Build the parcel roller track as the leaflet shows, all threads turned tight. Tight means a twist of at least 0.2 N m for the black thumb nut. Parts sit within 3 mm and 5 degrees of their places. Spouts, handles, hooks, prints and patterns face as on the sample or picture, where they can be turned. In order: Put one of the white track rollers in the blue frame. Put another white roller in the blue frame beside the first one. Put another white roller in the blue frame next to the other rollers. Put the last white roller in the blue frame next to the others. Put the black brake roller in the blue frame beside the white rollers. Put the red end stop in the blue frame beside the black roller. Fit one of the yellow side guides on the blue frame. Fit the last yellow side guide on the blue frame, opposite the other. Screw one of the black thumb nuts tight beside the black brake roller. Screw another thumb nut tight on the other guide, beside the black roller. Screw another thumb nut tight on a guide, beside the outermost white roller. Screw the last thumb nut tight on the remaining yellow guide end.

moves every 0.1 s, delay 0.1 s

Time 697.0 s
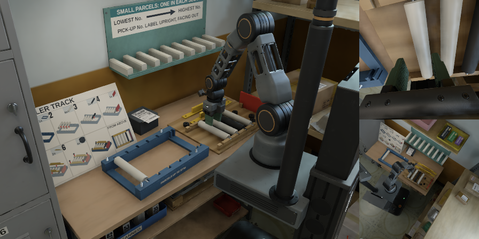C531 R540695572499600500571500570045e563575529

R500507501
hold
R500500500
hold
R500501500
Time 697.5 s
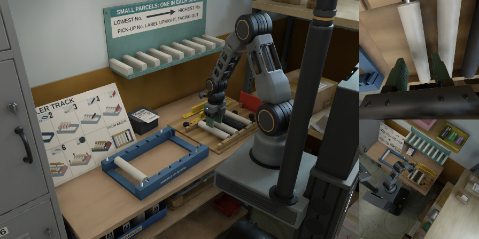C531 R541698573500600501571500570045e563576531

R500506500
R500512500
R500518500
R500521500
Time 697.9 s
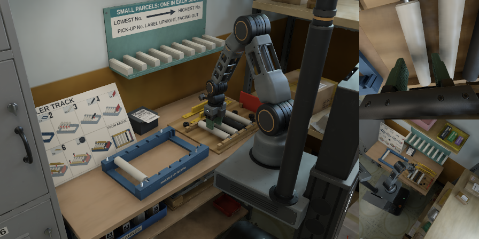C531 R541701573500600501571500570045e562578533

R500519500
R500515500500500500460
R500509500500500500460
R500506500500500500460
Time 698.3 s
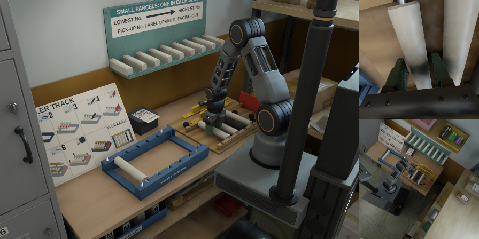C531 R541708573500600501571500570045e559582538

hold
R500501500500500500464
hold
hold
